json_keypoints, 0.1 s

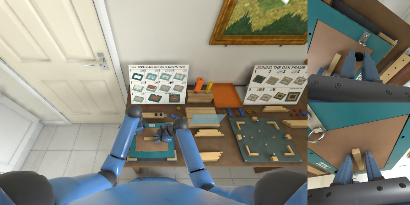R 398 -16 44, 0 55 -83, -100 0 0, 31. L 438 95 74, 0 0 -100, 94 34 0, 19. Base. Head 0 55. Camera 100 0 858, 58 0 -82, 0 -100 0
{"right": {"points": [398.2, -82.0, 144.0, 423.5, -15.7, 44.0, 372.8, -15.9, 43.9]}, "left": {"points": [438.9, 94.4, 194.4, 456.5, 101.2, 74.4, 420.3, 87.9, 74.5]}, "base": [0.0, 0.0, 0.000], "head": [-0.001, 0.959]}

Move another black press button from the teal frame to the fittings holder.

{"right": {"points": [398.4, -81.0, 135.6, 423.4, -15.7, 34.9, 372.7, -15.7, 35.1]}, "left": {"points": [486.4, 103.1, 194.2, 495.8, 106.9, 74.2, 477.0, 100.0, 74.2]}, "base": [0.0, 0.1, 0.000], "head": [-0.004, 0.960]}
